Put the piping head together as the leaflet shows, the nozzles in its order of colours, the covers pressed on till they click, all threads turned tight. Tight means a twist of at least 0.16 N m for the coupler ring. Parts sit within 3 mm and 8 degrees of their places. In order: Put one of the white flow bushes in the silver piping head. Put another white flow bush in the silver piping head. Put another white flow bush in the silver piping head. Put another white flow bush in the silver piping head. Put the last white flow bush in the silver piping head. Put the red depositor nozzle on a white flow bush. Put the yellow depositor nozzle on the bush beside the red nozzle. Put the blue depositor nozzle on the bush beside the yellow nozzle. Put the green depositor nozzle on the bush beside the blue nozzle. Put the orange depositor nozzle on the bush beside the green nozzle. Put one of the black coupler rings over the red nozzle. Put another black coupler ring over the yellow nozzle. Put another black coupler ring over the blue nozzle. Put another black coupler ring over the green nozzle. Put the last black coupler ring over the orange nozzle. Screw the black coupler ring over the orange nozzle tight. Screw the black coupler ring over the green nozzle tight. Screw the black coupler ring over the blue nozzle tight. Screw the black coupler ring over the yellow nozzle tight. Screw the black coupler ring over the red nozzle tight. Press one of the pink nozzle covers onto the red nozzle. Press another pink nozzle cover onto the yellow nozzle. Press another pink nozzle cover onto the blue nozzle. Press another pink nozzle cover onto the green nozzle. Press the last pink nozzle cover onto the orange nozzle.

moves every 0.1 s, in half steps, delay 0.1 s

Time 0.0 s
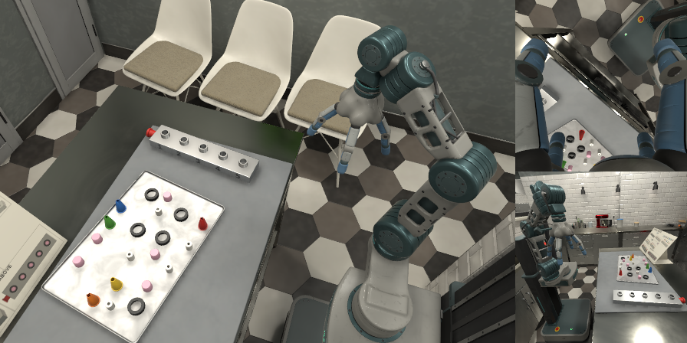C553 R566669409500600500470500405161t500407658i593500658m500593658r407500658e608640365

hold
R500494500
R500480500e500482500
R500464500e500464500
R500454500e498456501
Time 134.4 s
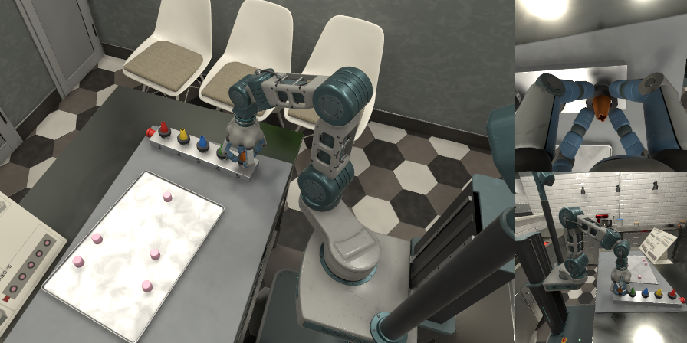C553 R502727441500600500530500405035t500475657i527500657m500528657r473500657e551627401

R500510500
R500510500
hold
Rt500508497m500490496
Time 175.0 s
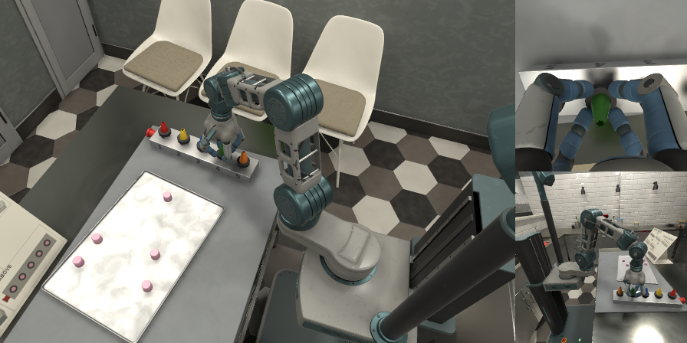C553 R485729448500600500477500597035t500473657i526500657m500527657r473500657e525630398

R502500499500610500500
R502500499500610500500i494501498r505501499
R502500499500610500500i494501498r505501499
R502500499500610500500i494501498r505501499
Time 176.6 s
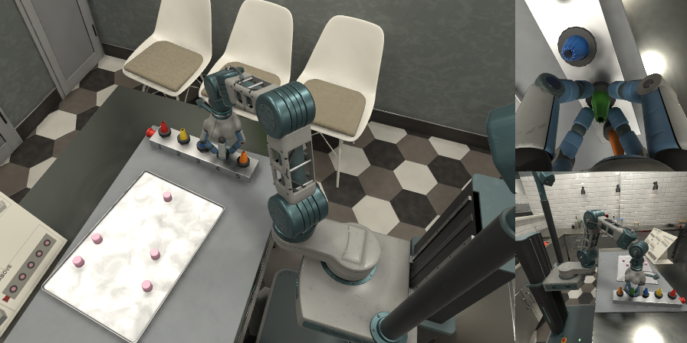C553 R485727448500600500600500507033t500474657i525500657m500526656r473500657e522631394

R498500501500388500500i509500500m500509500r492500500
R500500500500388500500m500506501r494500500
R500500500500388500500m500503501
R500500500500388500500i502500500
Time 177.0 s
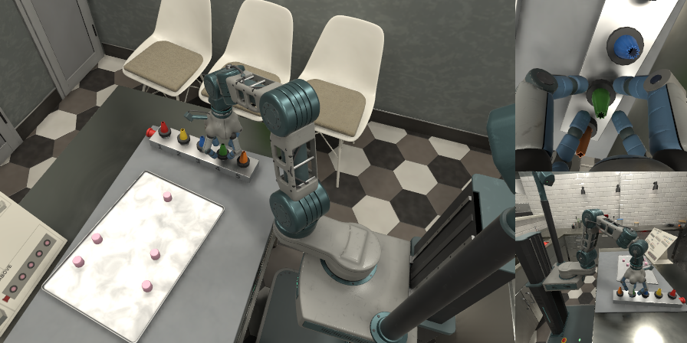C553 R485726448500600500564500577052t500464657i535500657m500535657r465500657e523630395

R500500500500386500500m500501500
R500500500498386501500
R500500500498388501500
R500500500500388500500
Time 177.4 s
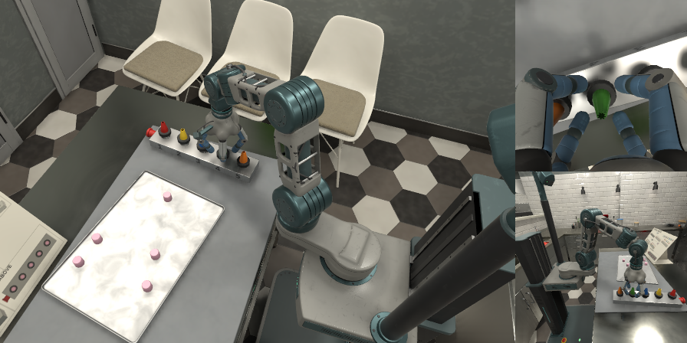C553 R485726448500600500484500599053t500464657i536500657m500536657r464500657e526630397

R500500500500388500500
R500502500500388500500
R500508500500388500500
R500514500500388500500
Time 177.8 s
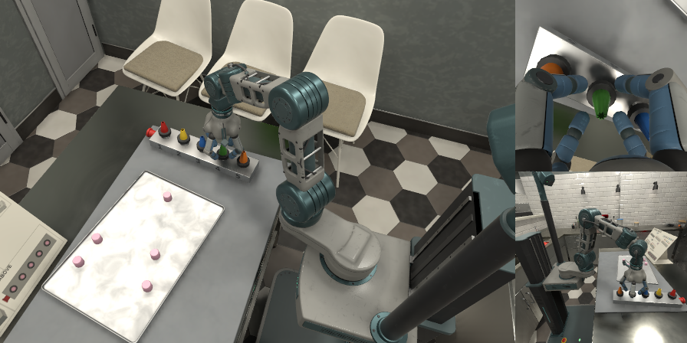C553 R485726448500600500415500553054t500464657i537500657m500536657r464500657e528629399

R500512500500394500500
R500506500500408500500t500504500i496500500m500496500r504500500
R500504500500444500500
Rt500504500i496500500m500496500r504500500
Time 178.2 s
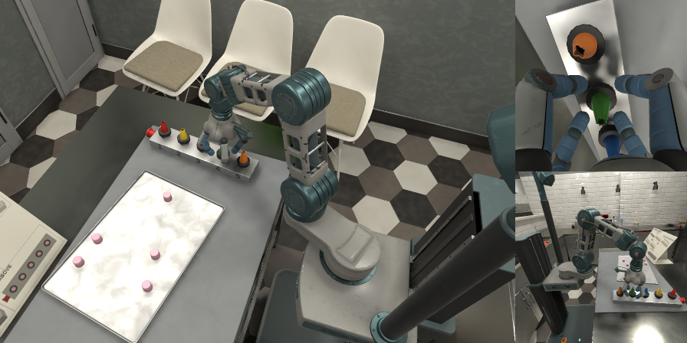C553 R485728448500600500402500478052t500465657i536500657m500536657r464500657e530630403

R500502500500504500500t500504500i496500500m500496500r504500500
R500500500500514500500t500504500i496500500m500496500r504500500
R500500500500528500500t500504500i496500500m500496500r504500500
R500500500500546500500t500504500i496500500m500496500r504500500
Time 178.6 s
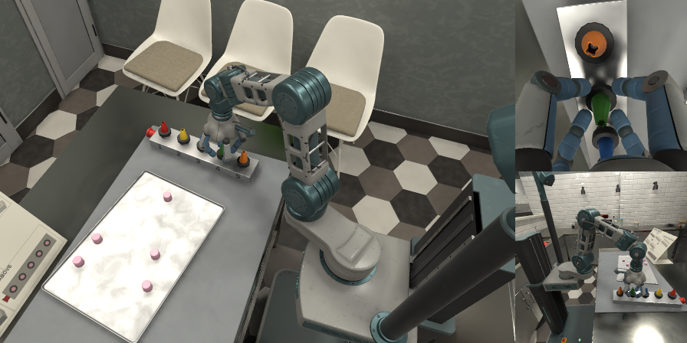C553 R485729448500600500403500474041t500470657i531500657m500531657r469500657e530630403

R500500500500572500500t500504500i496500500m500496500r504500500
R500500500502594499500t500499500i496500500m500495500r504500500
R500500500500604500500t500501500i499500500m500499500r501500500
R500502500500608500500t500504499i495500498m500495498r505500498
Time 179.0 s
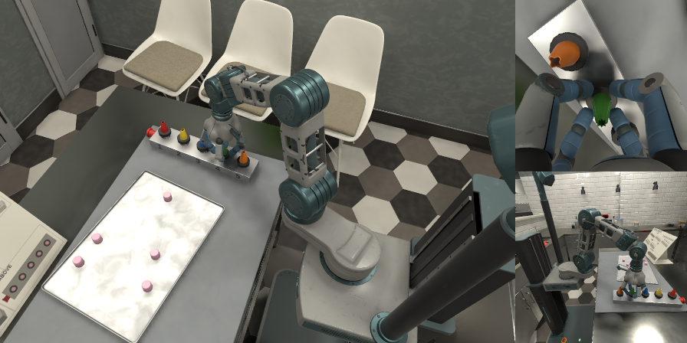C553 R485729448500600500403500525036t500473657i527500657m500528658r473500658e528630401

R502502499500608500500t500506498i494500497m500494497r507500497
R500500500500608500500t500504498m500493497
R500500500500606500500
R500502500500606500500
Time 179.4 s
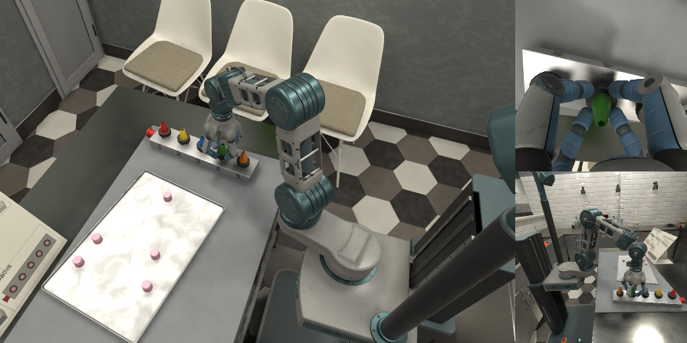C553 R485729448500600500443500582034t500474657i526500657m500527657r473500657e526630399

R500500500500606500500
R500500500500608500500
R500502500500608500500
R500500500500606500500
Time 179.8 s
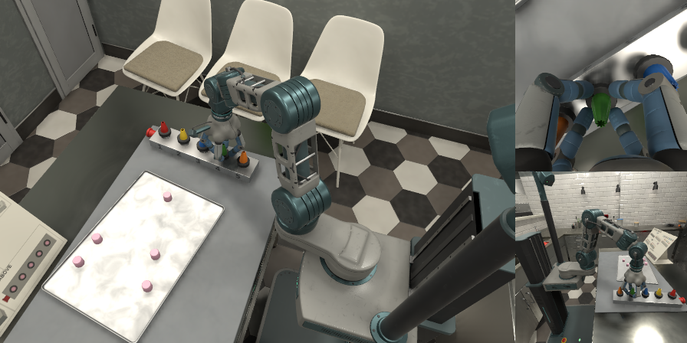C553 R485729448500600500529500596034t500474657i526500657m500527657r474500657e523630397

R500500500500600500500
R500500500500588500500
R502500499500552500500
R502500499500518500500
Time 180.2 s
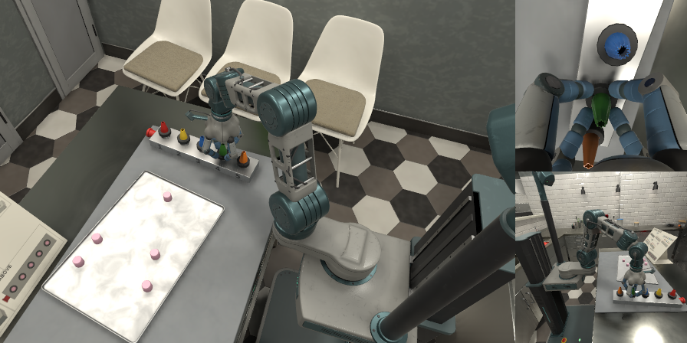C553 R485729448500600500586500551034t500474657i526500657m500527657r474500657e522631395

hold
hold
Rt500503499i496500498m500496498r504500498
R500500500500496500500t500501500i499500500m500499500r501500500
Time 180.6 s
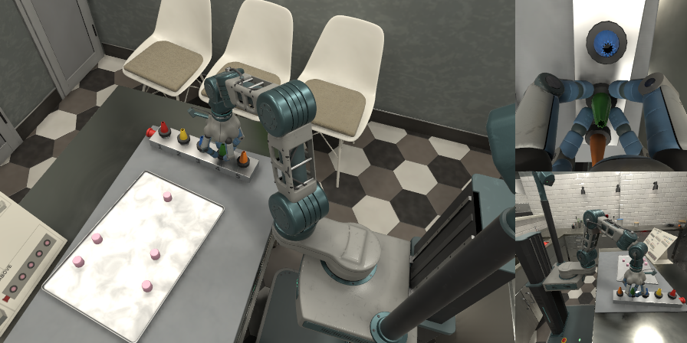C553 R485729448500600500590500544034t500474657i527500657m500527657r474500657e522631395

R500506500500480500500t500499500i501500500m500501500r499500500
R501512502500464500500t500497500i503500500m500503500r497500500
R501512502500456500500t500495500i505500500m500505500r495500500
R500508500500456500500t500501500i499500500m500498500r502500500
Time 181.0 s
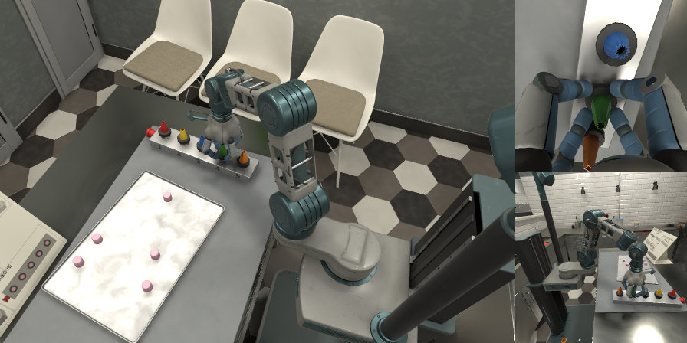C553 R485730448500600500581500559039t500471657i529500657m500529657r471500657e522631396

R500504500500472500500t500507498i490500497m500489497r511500497
Rt500512496i483500494m500482493r518500493
Rt500512495i482500493m500482492r518500492
R500500500500502500500
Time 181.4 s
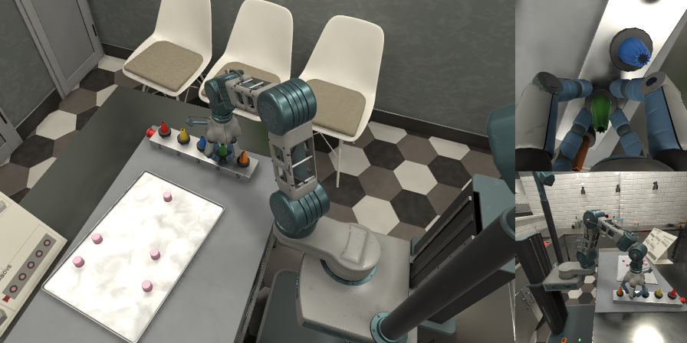C553 R485731448500600500570500572037t500472657i528500657m500528657r473500657e522631396

R500500500500516500500t500511496
R500500500500534500500
R500500500500550500500
R500500500500558500500
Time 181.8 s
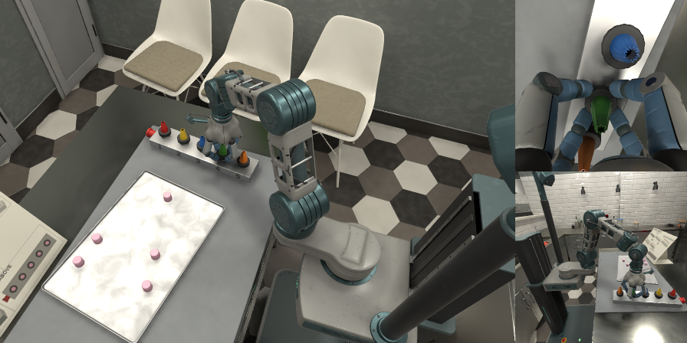C553 R485731448500600500578500563036t500472657i528500657m500527657r473500657e522631396

R500500500500562500500
R500500500500564500500
R500500500500564500500
R500500500500560500500
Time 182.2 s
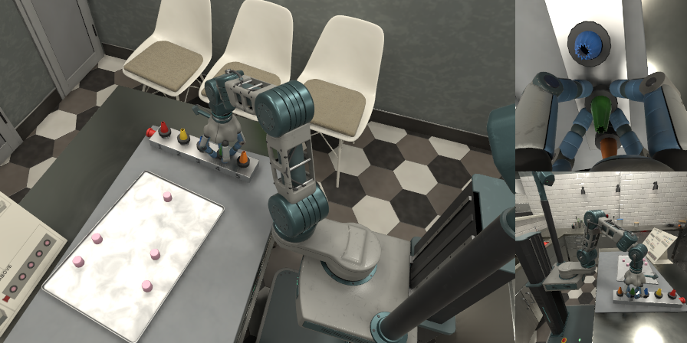C553 R485731448500600500599500516036t500472657i528500657m500527657r473500657e521632395

R500500500500538500500
hold
R500500500500504500500
hold
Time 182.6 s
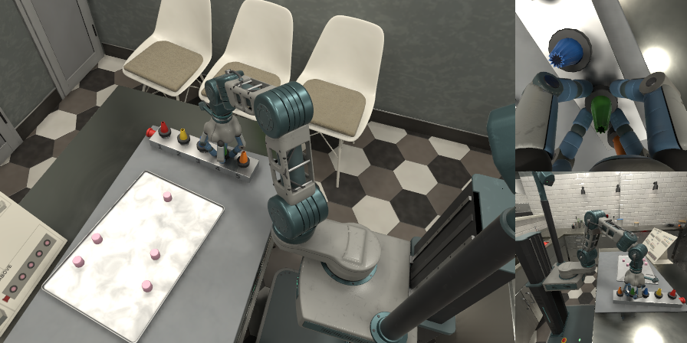C553 R485731448500600500600500494037t500472657i528500657m500527657r473500657e520632395

hold
R500498500t500509497i487500495m500487495r513500495
Rt500503499i496500498m500496498r505500498
R500494500t500499500i501500500m500501500r499500500
R500490500500498500500t500497500i503500500m500503500r497500500
R501484502500480500500t500495500i504500500m500505500r495500500
R501480502500458500500t500493500i506500500m500507500r492500500
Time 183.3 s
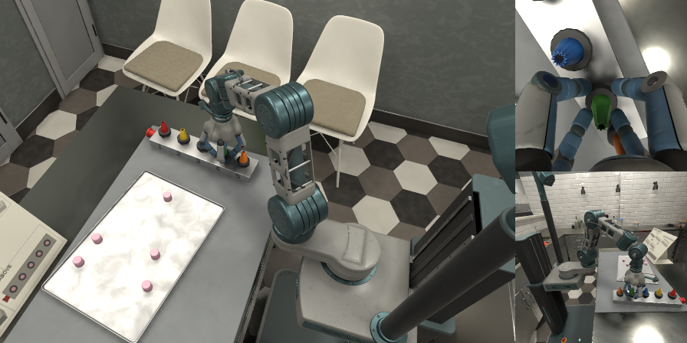C553 R485729448500600500600500496042t500470657i531500657m500530657r470500657e521632394

R500476500500426500500t500495500r494500500
R500472500500402500500
R500468500500390500500m500501500
R500466500500388500500
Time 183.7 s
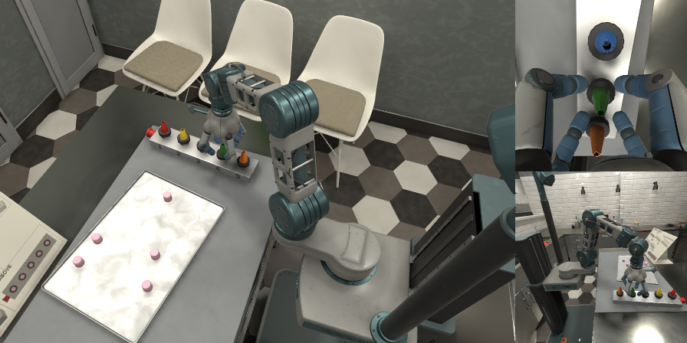C553 R485724448500600500585500553054t500464657i536500657m500536657r464500657e523630394

R500468500500388500500
R498472501500388500500
R493476504499388498500
R487480505499390498500
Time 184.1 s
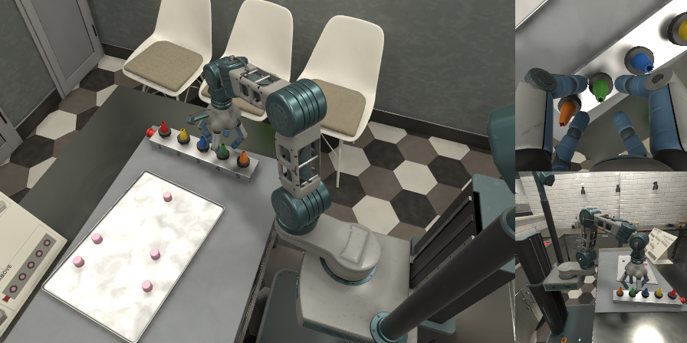C553 R485717448500600500516500599054t500464657i536500657m500536657r464500657e526629393

R483486507500390500500
R478490510500388500500
R472492511500388500500
R467496514500388500500
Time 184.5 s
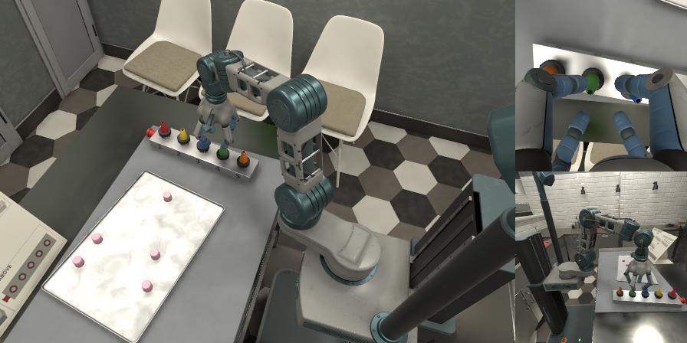C553 R480714450500600500437500577054t500464657i536500657m500536657r464500657e527629397

R465500515500388500500
R465502515500390500500
R469506513500390500500
R474508510500388500500
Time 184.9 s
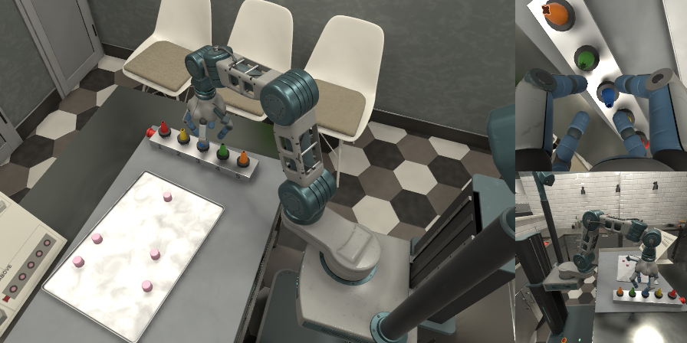C553 R473714453500600500400500504054t500464657i536500657m500536657r464500657e524631404

R480512509500388500500
R485516506500388500500
R492520502499390503500
R496524500499390503500
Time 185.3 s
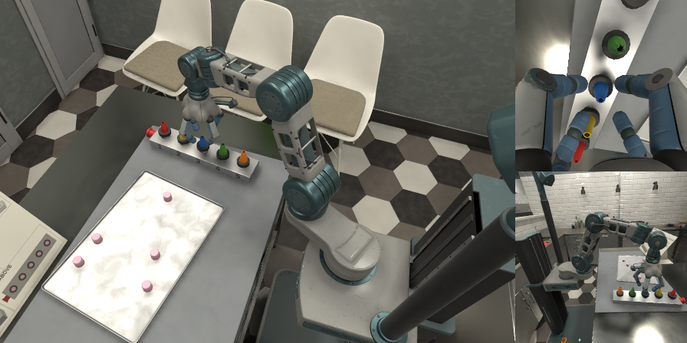C553 R469717455501600500431500428054t500464657i536500657m500536657r464500657e522634409

R498528501501388502500
R500530500500388500500
R500528500500396500500
R500526500501410502500
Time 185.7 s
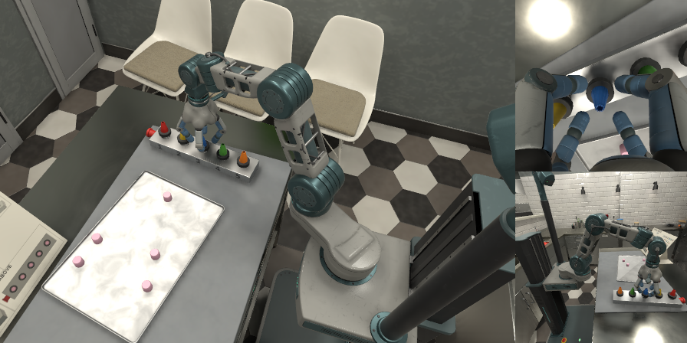C553 R469723455500600499507499400054t500464657i536500657m500536657r464500657e522635413

R502522499501446502500
R500516500500480500500
R500508500
hold
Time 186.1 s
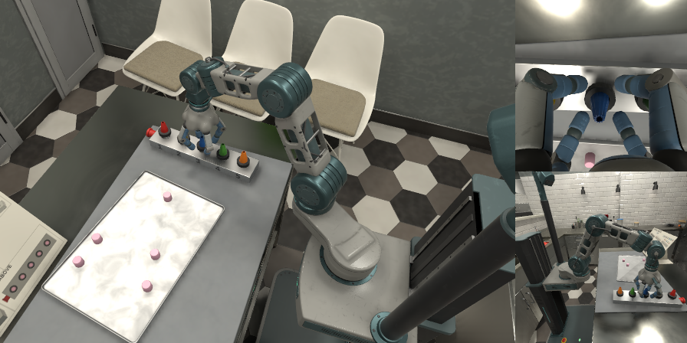C553 R469727455500600500540500409054t500464657i536500657m500536657r464500657e522636415

hold
hold
R501502502t500504500i496500500m500495500r505500500
R501502502500502500500
R500502500500506500500t500504500i496500500m500495500r505500500
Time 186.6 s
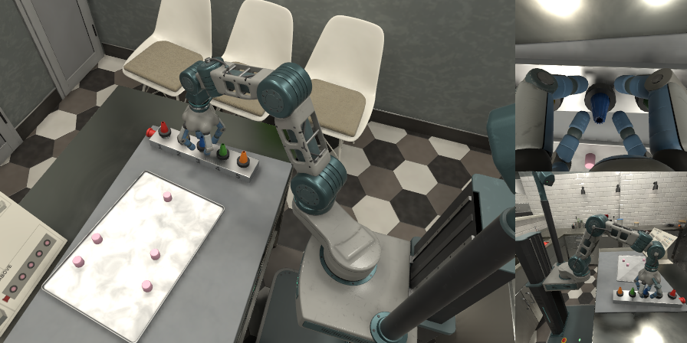C553 R469728455500600500540500408050t500466657i535500657m500534657r466500657e522636415

R499500498500514500500t500504500i496500500m500495500r505500500
R500500500500528500500t500504500i496500500m500495500r505500500
R500500500500546500500t500504500i496500500m500495500r505500500
R500500500500574500500t500499500i496500500m500495500r499500500
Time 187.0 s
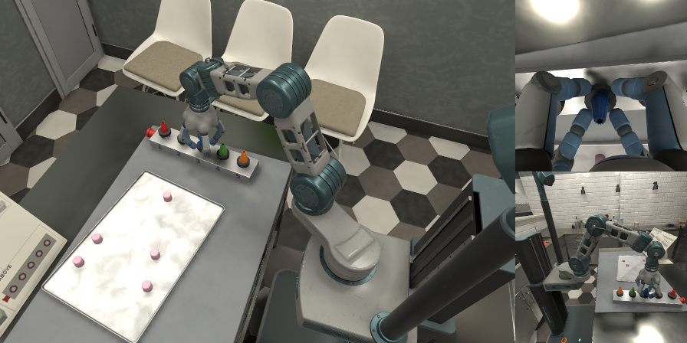C553 R468728455500600500525500403040t500470657i530500657m500529658r471500658e522636415

R500500500500598500500i495500500m500500499r499500500
R501500502500610500500t500504499i497500499m500495498r506500498
R501500502500612500500t500506498i494500497m500492497r510500497
R500500500500610500500
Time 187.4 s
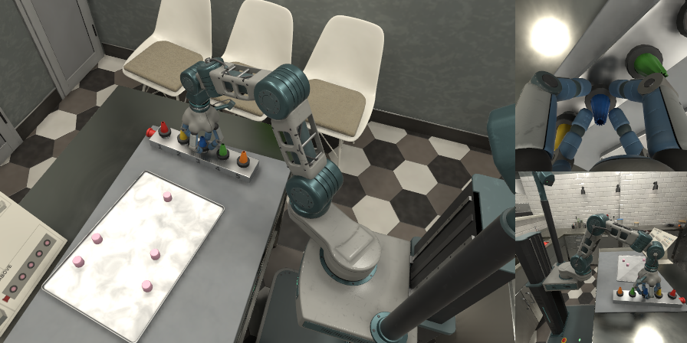C553 R469728455500600500453500412037t500471657i527500657m500527657r472500657e521636413

R500502500499610498500
R500502500499612498500
R500500500500612500500
R502500499500610500500
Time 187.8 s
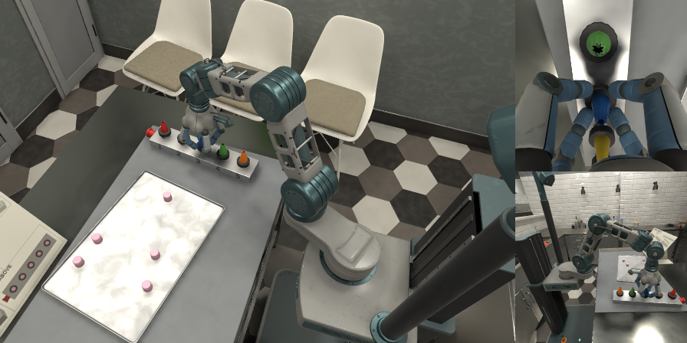C553 R468728455500600500403500476035t500473656i526500656m500527657r473500657e518636411

R503500501499610498500
R503500501499610498500
R502500499500612500500i496500499
R502500499500612500500
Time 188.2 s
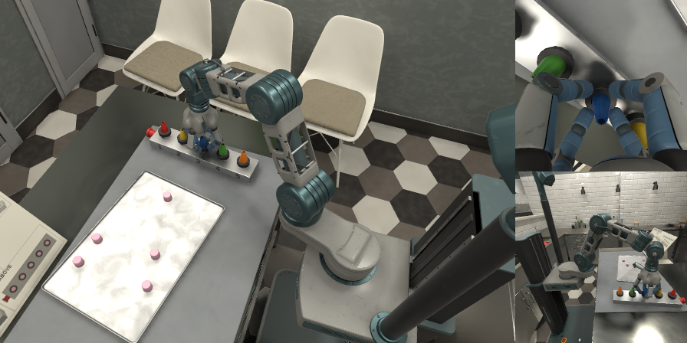C553 R468728455500600500417500555035t500473656i527500656m500527657r473500657e516636408

R502502499500610500500m500493497
R502502499500610500500
R502500499499612498500
R502500499499612498500
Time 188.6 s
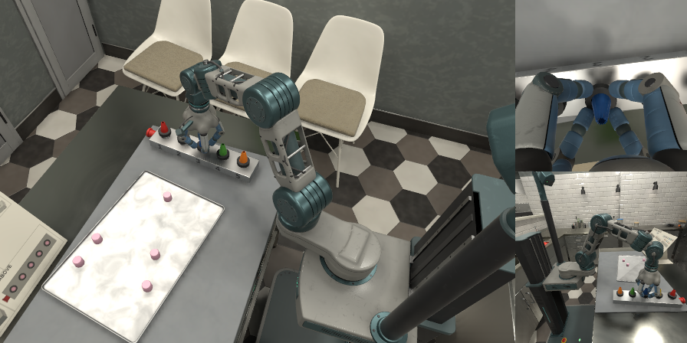C553 R468728455500600500486500599035t500473656i527500657m500526657r473500657e515636406

R502500499500610500500
R502500499500610500500
R502500499500610500500
R502500499500610500500
